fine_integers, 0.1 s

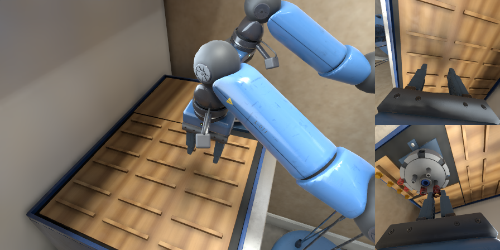R 498 -30 133, 35 0 -94, 1 100 1, 18. L 425 190 82, 14 -1 -99, 96 25 13, 52. Base. Camera 208 501 476, 49 -59 -64, -80 -60 -6
49819,-2978,13292,97,27879,79,1770,42539,18954,8192,18511,23911,1105,5155,0,0,0

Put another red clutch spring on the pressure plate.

49937,-2986,12762,100,27885,83,1195,42613,18943,8149,18516,23917,1099,5155,-1,8,0
